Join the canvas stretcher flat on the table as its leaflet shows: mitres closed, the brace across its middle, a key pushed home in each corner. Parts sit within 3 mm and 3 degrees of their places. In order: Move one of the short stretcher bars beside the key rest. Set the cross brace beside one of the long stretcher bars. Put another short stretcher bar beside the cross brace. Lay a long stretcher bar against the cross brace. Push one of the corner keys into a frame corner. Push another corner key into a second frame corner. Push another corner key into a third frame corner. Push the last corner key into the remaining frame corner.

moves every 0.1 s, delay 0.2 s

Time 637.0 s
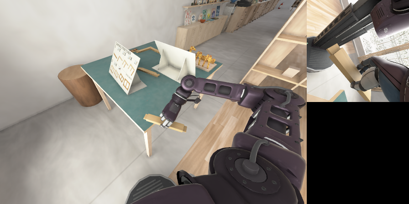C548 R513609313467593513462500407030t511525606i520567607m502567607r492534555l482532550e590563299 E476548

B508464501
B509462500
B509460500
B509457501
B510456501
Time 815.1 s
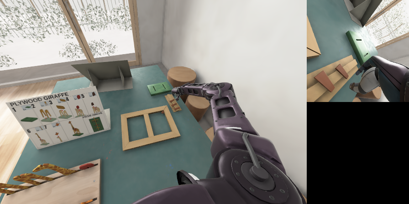C548 R543652397521597516442499581014t512521605i512558605m505536563r492533556l483533550e562572318 E476548

R495501511503509502500
R495505509503507502500
R496510505502506501500
R497511501
R496509498
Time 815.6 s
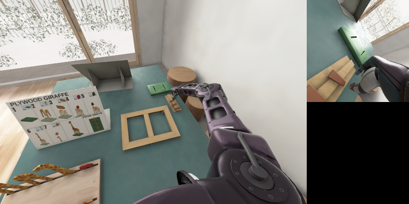C548 R541655402520596517453494588014t512521605i512558605m505536563r492533556l483533550e556575320 E476548

R497505495501500500500
R499501492
R501499491
R500499491
R499499493
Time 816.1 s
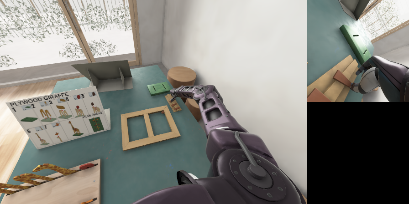C548 R540658401520596518455493589014t512521605i512558605m505536563r492533556l483533550e553578320 E476548

R499497496
R502492498
R503487498e512494498
R503485491497501498500e518489496
R504486484495502497500
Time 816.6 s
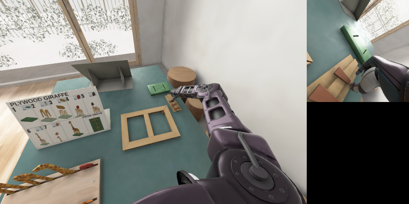C548 R541656399520596518455493589014t512521605i512558605m505536563r492533556l483533550e556575320 E476548

R502490486496501498500
hold
R499499497499500500500
hold
hold
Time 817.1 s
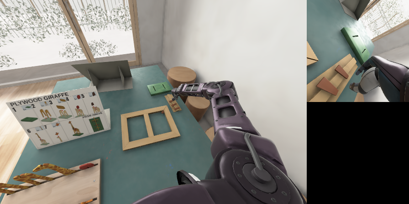C548 R542652395523597513456498590014t512521605i512558605m505536563r492533556l483533550e563571319 E476548

hold
R491500494500498500500
R483502490500496500500
R478504487500495500500
R478504487500495500500
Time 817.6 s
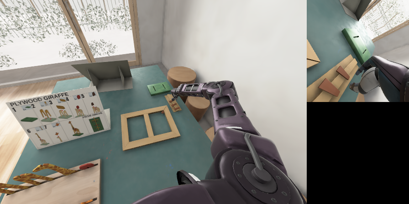C548 R540652394522597513455499589014t512521605i512558605m505536563r492533556l483533550e563570318 E476548

R481506489500495500500
R486508492
R492510495500498500500
R497510497
R499506498
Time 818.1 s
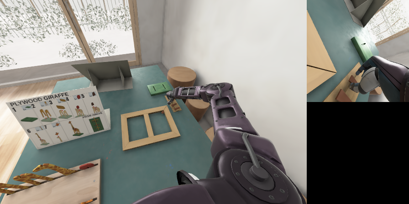C548 R531656390522597514449499586014t512521605i512558605m505536563r492533556l483533550e563572318 E476548

hold
hold
Rt500507500i500494500
hold
Rt500507500i501494500
Rt500507500i501494500
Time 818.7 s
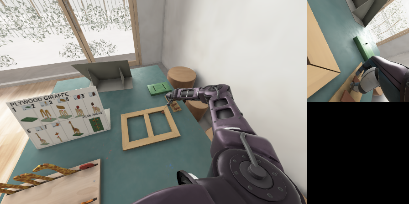C548 R531658389522597514448499585010t512523605i512555606m505536563r492533556l483533550e561574318 E476548

Rt501505498i501495498m500500499r500500499l500500499
Rm500500498r500500498l500500498
R499498499m500500497
R499490499i500496499r500500498l500500498
R499481499
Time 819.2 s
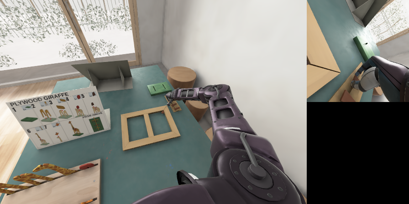C548 R531658389522597514448499585006t513526605i513553605m505536561r492533555l482533549e561574318 E476548

R500475498
R500475498t500504499m500500499r500501499
R499483499e505488500
Re500492501
R499499499
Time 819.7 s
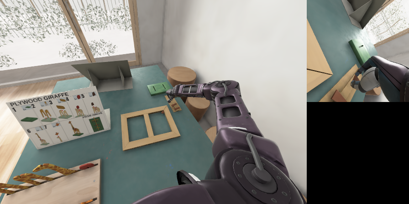C548 R531649389521597514448499585006t513526604i513553605m505536559r492534553l482533547e565569318 E476548

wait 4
R500499499
hold
hold
R491498493500493499500
R482498486499486499500
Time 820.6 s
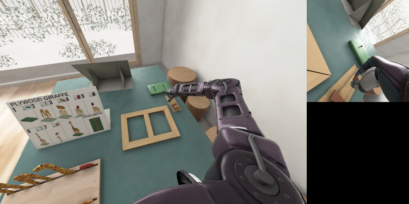C548 R531648389522597514448499585006t513526604i513553605m505536559r492534552l482533547e565568318 E476548

R477498482498481498500
R476498482498481498500
R476498482497481498500
R476499482497481498500e495495503
R476499482497481497500e496499502
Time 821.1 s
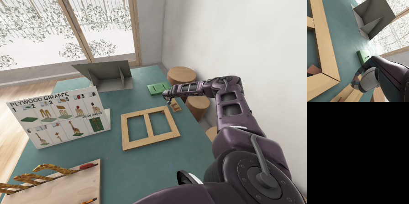C548 R522648383520596517428503570006t513526604i513553605m505536559r492534552l482533547e565565319 E476548

R476500482498481497500e496502502
R476499482499481498500
R476499482499481499500
R477499482499480500500
R477499482500480501500
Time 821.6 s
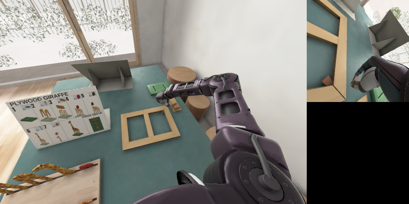C548 R511647375518596520410508543006t513526604i513553605m505536559r492534552l482533547e563563320 E476548

R481499485500484501500
R486499488500488500500
R488499490500489500500
R488499490500490501500
R489500490500490501500
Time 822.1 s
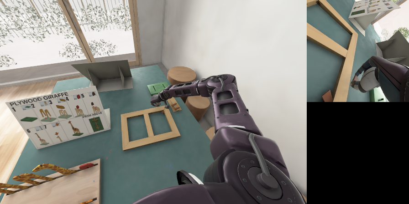C548 R502647368512596524402508517006t513526604i513553605m505536559r492534552l482533547e561565320 E476548

R489500490500490501500
R488500490500490501500
R487499491500489501500
R484499488500486502500
R481499485499483502500e492509501
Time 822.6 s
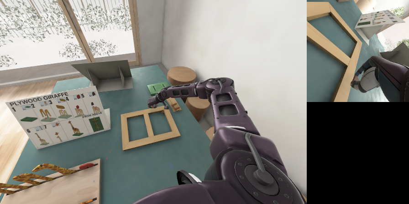C548 R496647364506597525400506500006t513526604i513553605m505536559r492534552l482533547e560568320 E476548

R478500483499481502500
R477499483500480502500
R478500483500480502500
R478500483499480502500
R478500483498480502500
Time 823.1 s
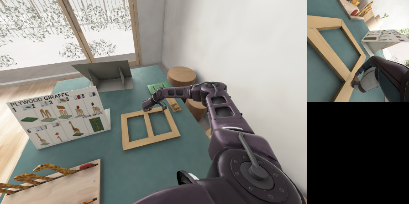C548 R486648357495597525405503470006t513526604i513553605m505536559r492534552l482533547e557573320 E476548

R477499483498480502500
R477500484499480502500
R478501484499480502500
R479504484499480501500e473506503
R480507485499480501500
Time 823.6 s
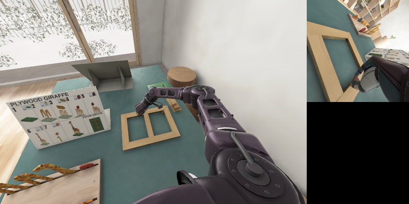C548 R475648349484597519421499439006t513526604i513553605m505536559r492534552l482533547e548578321 E476548

R480511487499481500500
R482514488499482500500
R484516491500484500500
R487516495500488500500
R491516498500493500500
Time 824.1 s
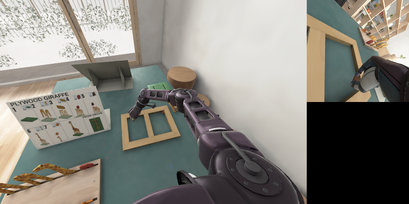C548 R465653343478597510445496417006t513526604i513553605m505536559r492534552l482533547e533583321 E476548

R493514500
R496509500
hold
R500500499501500499500
hold
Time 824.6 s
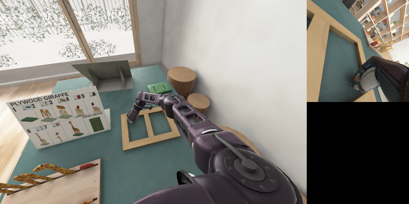C548 R462660342477597508452496412006t513526604i513553605m505536559r492534552l482533547e521588318 E476548

hold
R497500501
R494500503
R494500502501499499500
hold
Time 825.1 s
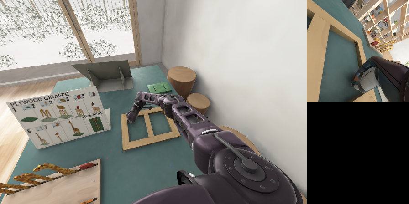C548 R461660343477597509452497412006t513526604i513553605m505536559r492534552l482533547e520588318 E476548

hold
hold
R500499499500501500500
R499499499
R498499499
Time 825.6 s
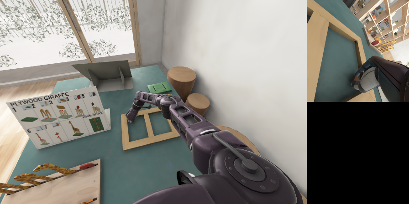C548 R460660343478597509453498412006t513526604i513553605m505536559r492534552l482533547e517588317 E476548

R497500500
hold
hold
hold
R496499500501501500500
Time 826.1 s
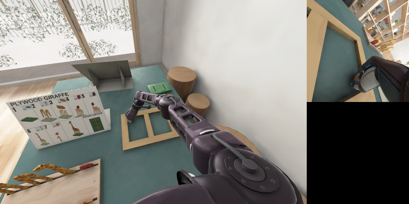C548 R460660344478597509452498412006t513526604i513553605m505536559r492534552l482533547e516588317 E476548

R493499500503503499500
R494499500
hold
hold
hold
R497500501499498500500
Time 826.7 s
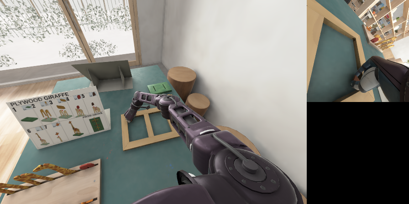C548 R458660344479597512450500413006t513526604i513553605m505536559r492534552l482533547e516588317 E476548

R496499502499497501500
R496499500499498501500
hold
hold
hold
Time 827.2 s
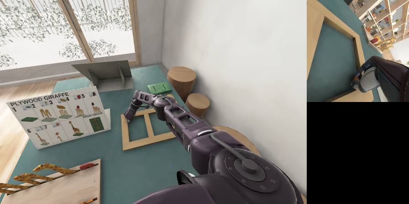C548 R457660345478597510452499412006t513526604i513553605m505536559r492534552l482533547e511588315 E476548

Rt500502500i501497500
Rt499500500i500499500
Rt500498500i500502500
Rt500497500i499503500
hold
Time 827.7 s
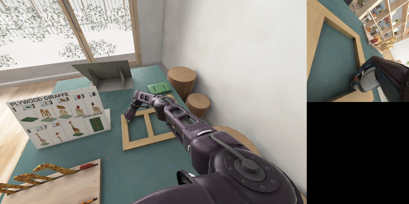C548 R457660345478597510452499412007t512525605i513553606m505536559r492534552l482533547e511589315 E476548

Ri500502500m500500501
Rm500500502r500500502l500500501
hold
Rm500500502
Rr500500502l500500501
R501499498l500500501
R504499497i500499500m500500501l500500502
R506499496
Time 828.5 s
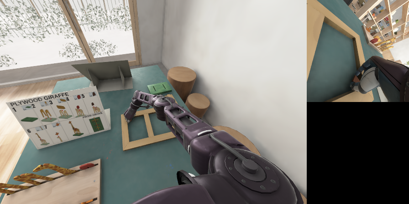C548 R457660345478597510452499412011t512523605i513557606m506536561r492534554l482533548e511589315 E476548

R507499496
R505500496500501500500
R503500497499504499500
R502499498499507499500
R502499498500508499500
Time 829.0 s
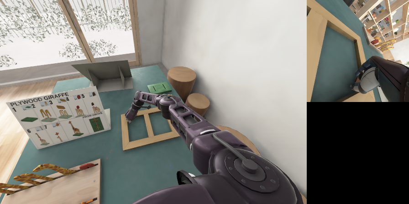C548 R460660344478597511452499412011t512523605i513556606m506536562r492534556l482533550e517588317 E476548

R502499499500508499500
R502499499500509499500e512496505
R501499499500509499500
R501499499500509499500
R501500499500509499500
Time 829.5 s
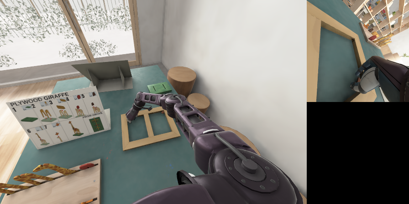C548 R461660344482598513441499419011t512523605i513556606m506536562r492534556l482533550e523588319 E476548

R502500500500509499500
R502500500500509499500
R501499499500509499500
R501499499500509499500
R501499500500509499500
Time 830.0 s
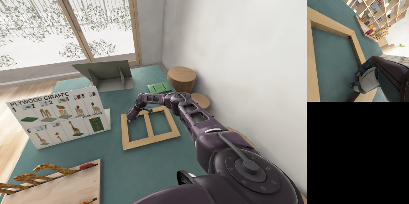C548 R462660344486598515429500430011t512523605i513556606m506536562r492534556l482533550e529586320 E476548

R501500500500509499500
R501500500500509498500
R501499499500509498500
R501499500500509499500
R501500499500509499500
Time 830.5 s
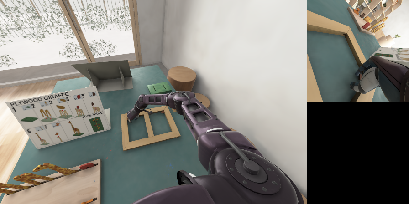C548 R463660344490598517419502442011t512523605i513556606m506536562r492534556l482533550e532585320 E476548

R501500499500509499500e505493502
R501499499500507499500
hold
hold
hold
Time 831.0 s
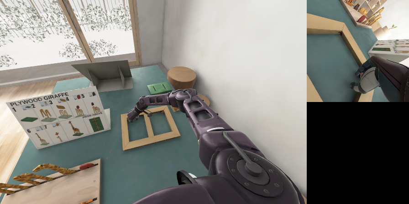C548 R463660345495598517411503454011t512523605i513556606m506536562r492534556l482533550e534582321 E476548

R498499500
R496499500
R495499501
R495498501
R495498502
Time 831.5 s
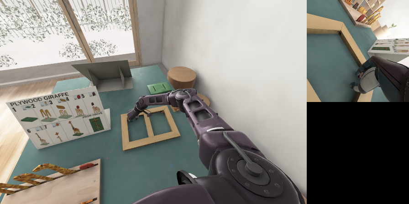C548 R463660345495598517411503455011t512523605i513556606m506536562r492534556l482533550e534582321 E476548

R495498502
hold
R498499499
hold
hold
